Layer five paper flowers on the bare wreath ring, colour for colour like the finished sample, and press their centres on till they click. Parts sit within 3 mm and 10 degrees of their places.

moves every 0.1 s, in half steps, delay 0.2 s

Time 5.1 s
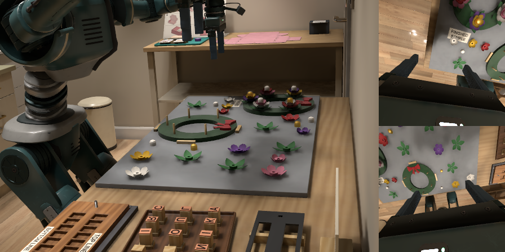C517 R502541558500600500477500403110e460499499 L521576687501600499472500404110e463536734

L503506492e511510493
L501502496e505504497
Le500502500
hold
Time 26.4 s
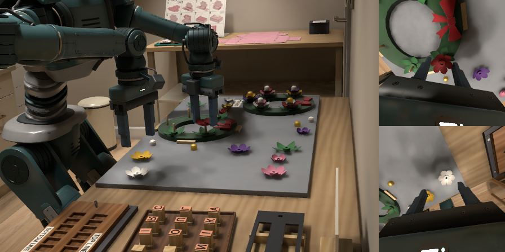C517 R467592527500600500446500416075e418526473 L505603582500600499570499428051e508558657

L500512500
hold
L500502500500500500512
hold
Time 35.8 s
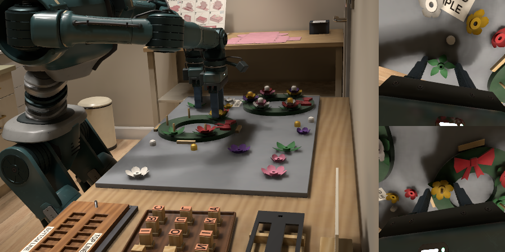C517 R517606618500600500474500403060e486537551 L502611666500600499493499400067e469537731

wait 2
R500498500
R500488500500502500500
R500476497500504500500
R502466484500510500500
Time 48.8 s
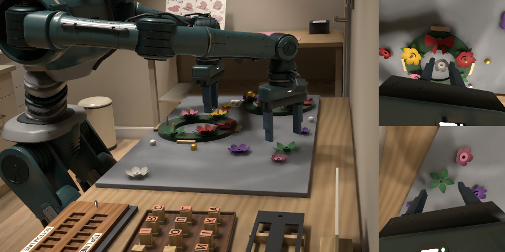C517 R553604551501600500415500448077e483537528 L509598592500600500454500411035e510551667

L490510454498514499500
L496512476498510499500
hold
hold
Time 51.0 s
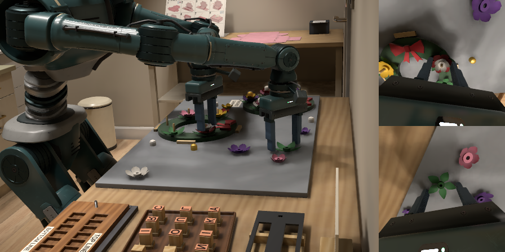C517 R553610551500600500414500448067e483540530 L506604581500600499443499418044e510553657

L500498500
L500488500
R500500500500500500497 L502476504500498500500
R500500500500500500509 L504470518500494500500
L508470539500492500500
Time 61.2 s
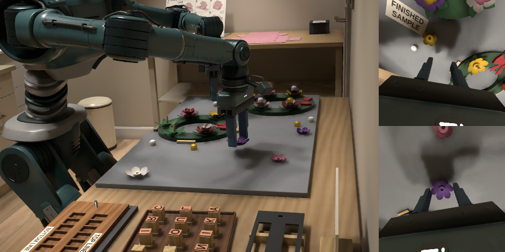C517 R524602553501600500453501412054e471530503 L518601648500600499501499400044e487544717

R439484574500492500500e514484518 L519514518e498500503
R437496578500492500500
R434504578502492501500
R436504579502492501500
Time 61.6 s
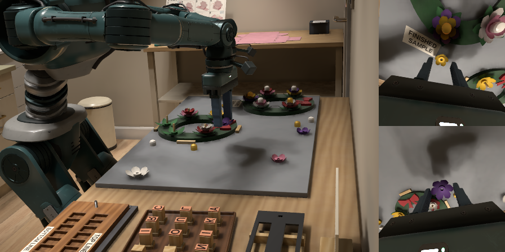C517 R515596564501600500457500410054e472527505 L525605655499600499500499400044e486544718

R437504578502492501500
R436502579500490500500
R434502578500490500500
R434502578500492500500
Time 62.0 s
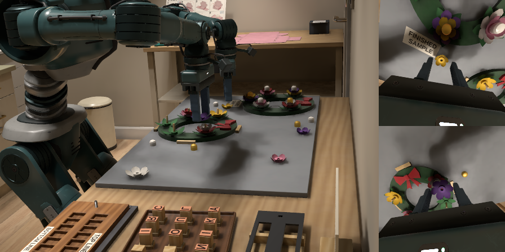C517 R501596582501600500463500407054e478527514 L526605655500600499500499400044e486544718

R437504578502492501500
R438504576502492501500
R445506566500492500500
R457508552500492500500e514500557
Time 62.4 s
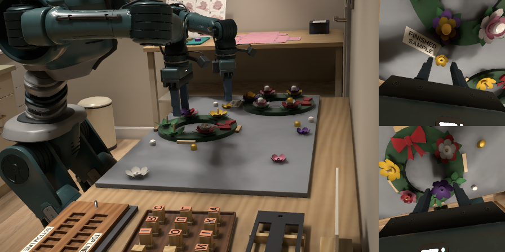C517 R489597596501600500469500405054e482528524 L525605654500600499500499400044e486544718

R474510530
R489510514502496501500
R496506505
hold
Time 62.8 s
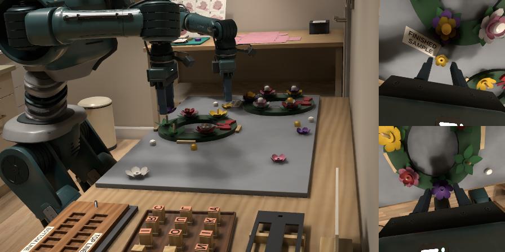C517 R480599607501600500474500404054e485529535 L525605655500600499500499400044e486545718

hold
hold
hold
R501502498 L500516500500502500500
R503504500 L500530500498504499500
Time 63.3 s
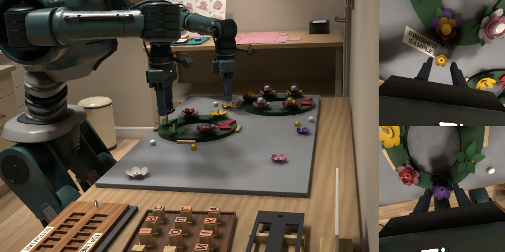C517 R479599608500600500475500403054e485530535 L525605654500600499500499400044e486544718

R503510500 L500532500
R500518500 L499524502500502500497
R500524500 L500514500500500500496
R500526500500498500500 L500508500
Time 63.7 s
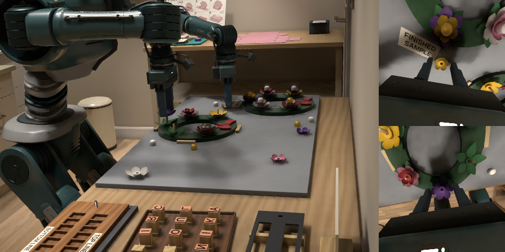C517 R480601608500600500475500403054e485530535 L526610655500600499499499400044e486546718

R500518500 L500502500500500500497
R500512500
L500500500500500500497
R500502500500500500509
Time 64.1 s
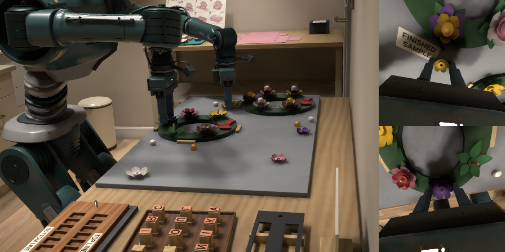C517 R480605608500600500475500403054e485533536 L525611655500600499498499400037e486546718

R500500500 L500500500
hold
hold
hold
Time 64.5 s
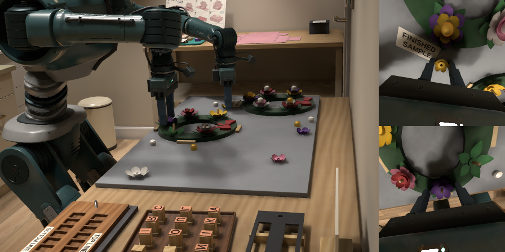C517 R480606608500600500475500403063e485533536 L525611655500600499498499400034e486547718

hold
R500498500
R500488500500502500500
R500476497498504499500
R498468483498510499500
R494466465500512500500
R489474436502514501500
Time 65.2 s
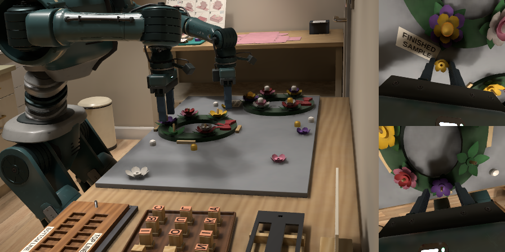C517 R479602607501600499472500404063e485531535 L525611655500600499498499400034e486546718

R485488409500514500500 L501498498
R483500395499516502500 L498482499501504498500
R484504394499516502500 L497466495501506498500
R484506394500514500500 L484452485500512500500
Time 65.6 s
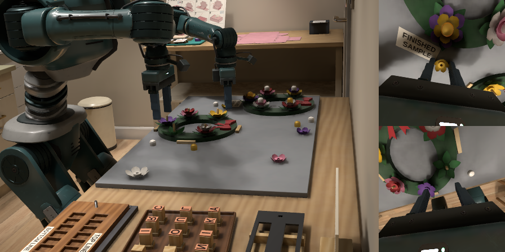C517 R477598593501600500464500407063e482528523 L526611655500600499498499400034e486546718

R481506394500514500500 L469448468499518502500
R481508394499514502500 L450458451500520500500
R483508395499514502500 L437474435500520500500
R484508394498514499500 L431488429502520501500
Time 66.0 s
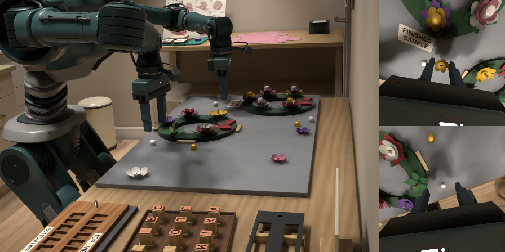C517 R472599568500600501453501412063e465527496 L519600649501600499486499401034e487544717

R483506392498514499500e388490422 L430494427502520501500
R484506394499514502500 L428496426500522500500e539516450
R485506396499516502500 L430496427499522502500
R483508395499516502500 L430494427499520502500
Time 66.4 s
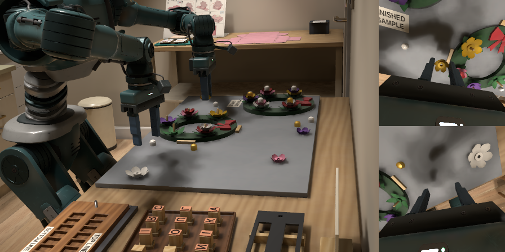C517 R469601549501600501445501416063e448527483 L506598636500600500474500403034e493547711

R483510398500514500500 L430494427500520500500
R487512419498514499500 L430494427500520500500
R492516445497514500500 L430496430500520500500
R497512475 L441502439499520502500
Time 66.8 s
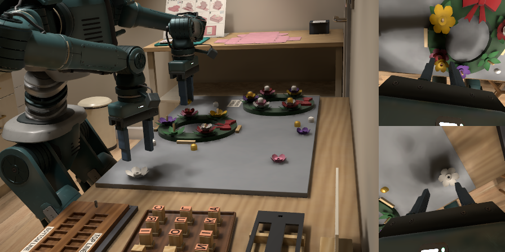C517 R465603527501600501435501424063e417528473 L489597619500600499458500409034e503552692

L454510451499520502500e519504434
R500500500 L474514472500514500500e514492460
L487512487500510500500e510488485
L497508498e504492498
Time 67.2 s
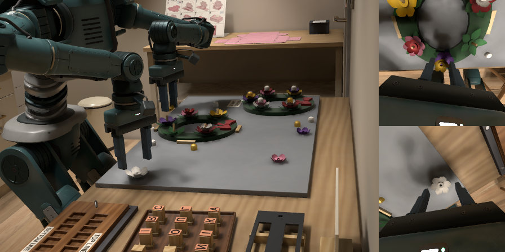C517 R465604523500600500433500426063e415528472 L480598609500600499447499415034e507555680

hold
hold
hold
hold
R502514504501502498500 L500502500
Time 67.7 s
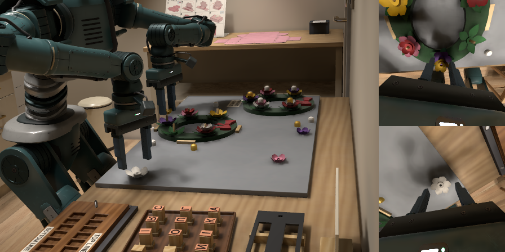C517 R465604523500600500433500426063e415529472 L479600609500600499444499417034e508553678

R503528505 L501504498
R503532505 L501512498
R502524501500502500497 L500518500
R500514500 L499518502500502500500
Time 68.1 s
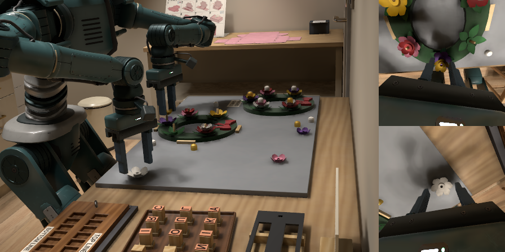C517 R465609524501600500432501427063e417530473 L479601608500600499445499417034e508553678

R500506500 L500514500
R500502500500500500496 L500510500500502500500
L500508500
hold
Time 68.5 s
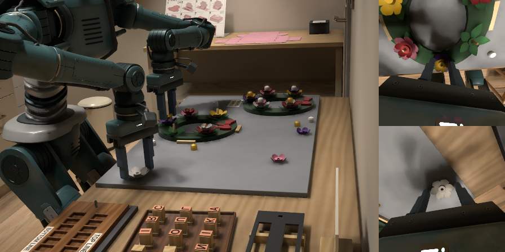C517 R465610524501600500431501427063e417530473 L479604609500600499444499417034e507554678

R500500500500500500497 L500502500500500500509
hold
R500500500500500500497
hold
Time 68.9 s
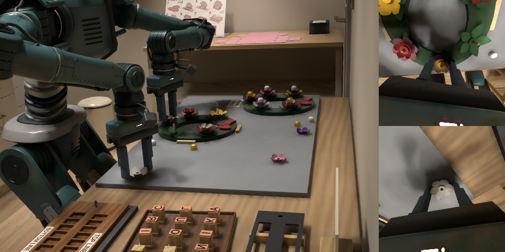C517 R465610524501600500431501427056e417530473 L479604609500600499443499418043e507555678

hold
R500500500500500500496
R500500500500500500509 L500498500
R500500500500500500497 L501488498498498499500
L504478498
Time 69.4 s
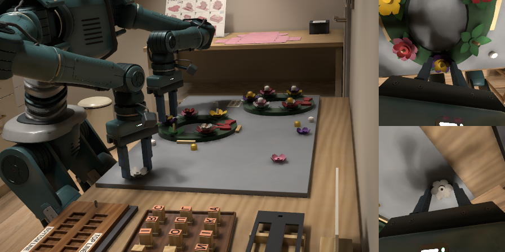C517 R465610524501600500431501427052e417530473 L479604609500600499443499418043e507555678

L519472495498496496500
R500500500500500500496 L540472488498492493500
R500500500500500500509 L567482479496490492500
R500498500500500500497 L588492472496490492500
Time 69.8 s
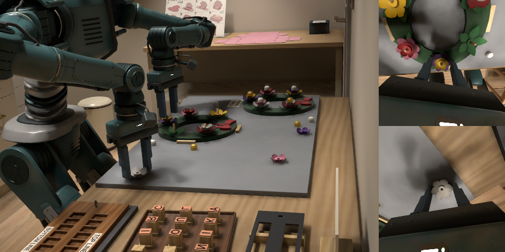C517 R465610524501600500431501427050e417530473 L482600608502600498445499416043e508552678

R502484501500496500509 L600500469496492492500
R502466504500494500509 L601504468497492490500
R506452522500490500500 L601506468496492489500
R513448545500486500500e543478506 L601506468495490491500
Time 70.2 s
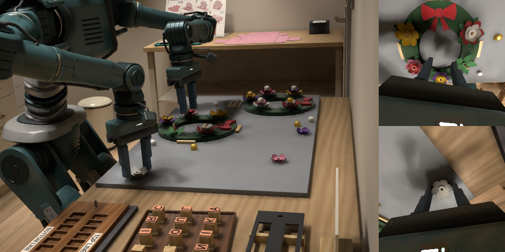C517 R466608524501600500433501426049e417529473 L500598602508600496451500413043e509549677

R521462570500482500500e583478517 L603504469496490492500
R526480587500482500500e609482527 L600504469496492492500
R527492595502482501500e619490540 L600506466495492491500
R529494599502482501500 L601504468496492489500
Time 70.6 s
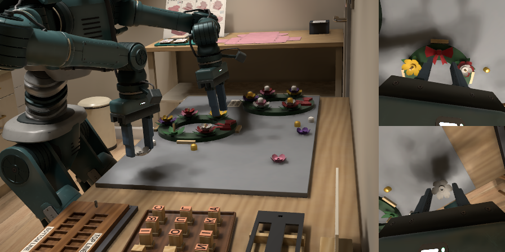C517 R468600533501600500439501420050e425526474 L519599596513599494457501410043e510548674

R529498599500482500500 L600508469497490490500
R530496597500482500500 L601506468496490492500
R529496596503482500500 L601506468495492491500
R529496596503482500500e584498578 L601504468496492489500
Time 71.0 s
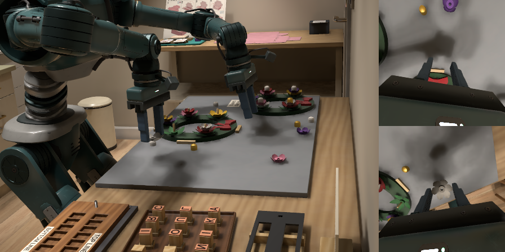C517 R474599552500600500450500413050e451525484 L540601589520598493462501407043e512547666

R528496598501482498500 L601506468496492489500
R529496596500482500500 L597508467495490491500
R524500583500484500500 L575512475495490491500
R519502563501484498500 L549514483497492490500
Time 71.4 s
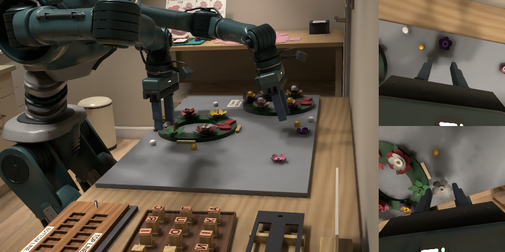C517 R481598575500600500464500407050e473525506 L564602581527596492469500405043e511545649

R510506539501486498500 L525512491
R505510519500492500500 L508506496500498497500
R502508507500496500500
hold
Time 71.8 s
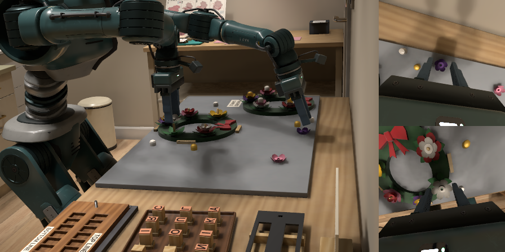C517 R485598586500600500474500404050e478527515 L573604578532594491474500404043e510545642

hold
hold
hold
L496514499498502499500
R500504497 L493528499
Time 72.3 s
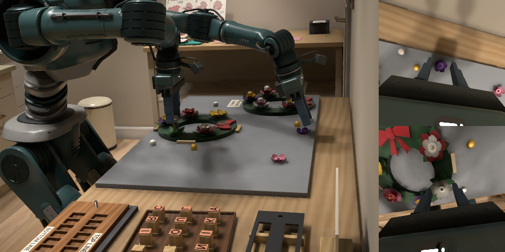C517 R485599587500600500475500403050e478527515 L573604578532594491474500403043e510545642

R500512497 L494532501500502500500
R500518500 L497526500
R500512500 L498514499
R500506500
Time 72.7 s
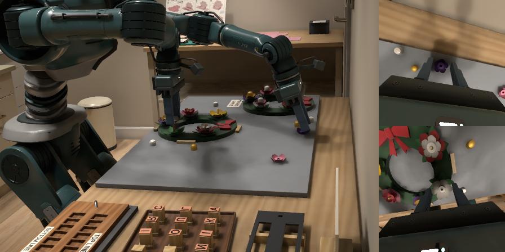C517 R485601587500600500475500403050e478528515 L572609578532594490473499404043e509548642

L500500500
L500500500500500500497
L500500500500500500496
hold
L500500500500500500497
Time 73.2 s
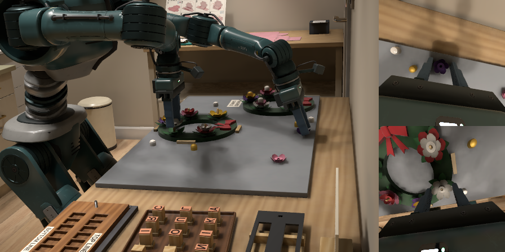C517 R485602587500600500475500403049e478528515 L572610578532594490473499404039e509548642

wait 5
L500500500500500500497
L500500500500500500509
hold
L500500500500500500497
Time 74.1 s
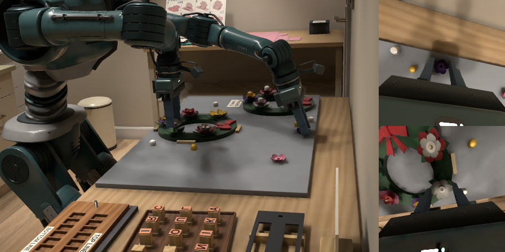C517 R485602587500600500475500403050e478528515 L572610578532594490473499404035e509548642

L500500500500500500509
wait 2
R500512500
R500522500
R500520500
R500512500
hold
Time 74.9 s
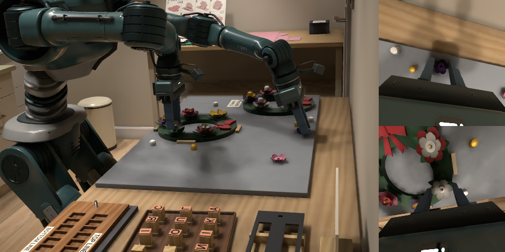C517 R485605587500600500475500403050e479530515 L572610578532594490473499404035e509548642

R500502500500500500512
hold
hold
hold
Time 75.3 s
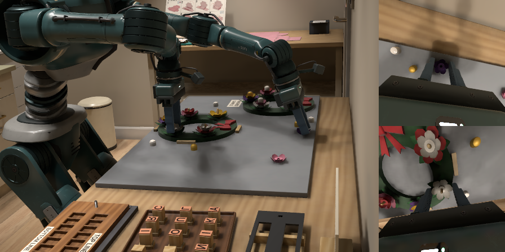C517 R485606587500600500475500403056e479531516 L572610578532594490473499404035e509548642

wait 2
R500498500 L500498500
R500490500 L499482502500502500500
R502478497500502500500 L496466505500504500500
R510466490500504500500 L480452515500506500500
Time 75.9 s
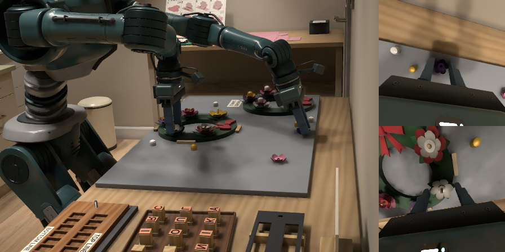C517 R485605587500600500475500403062e479531516 L572610578532594490473499404035e509548642

R524464478500506500497 L459450526500510500500e515492572
R546474460500506500500 L440464542500510500500
R567486441500506500497e477482462 L425480553499510502500
R577498431500506500500e475492460 L418492560500512503500
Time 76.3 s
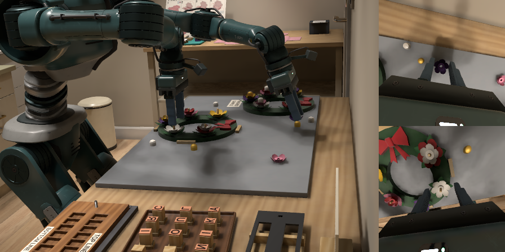C517 R490598582500600500471500404059e476527511 L564600584532594488467500406035e512545656

R580504430500506500497e479500468 L415496560502512501500
R577508431500506500500 L413500559502512501500
R577506431500506500497 L416498559499512502500
R577508431498506499500 L416498559500510503500
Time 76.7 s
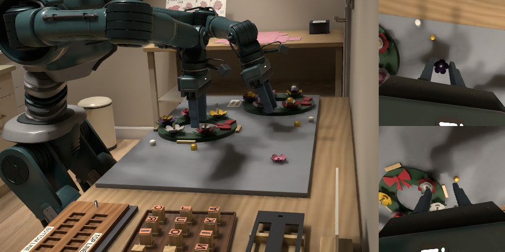C517 R504598570500600500468500405052e473526505 L549598594531594486460500408035e511546672

R579508432498506499497 L416498559502510501500
R579508432498506499500 L414498557502512501500
R577506431500506500497 L417498557500512503500
R577506431500506500500 L428502550500512503500
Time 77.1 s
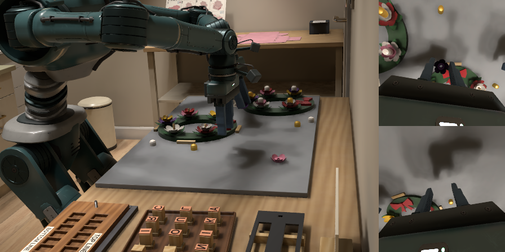C517 R520600555500600500463500407046e471527503 L532598607529594484453499412035e507546688

R579506432498506499500 L442506541500510500500
R579508432498506499500 L463510524500508500500
R573508435498506499500 L482510514502506501500
R558514449498506499500 L495508503
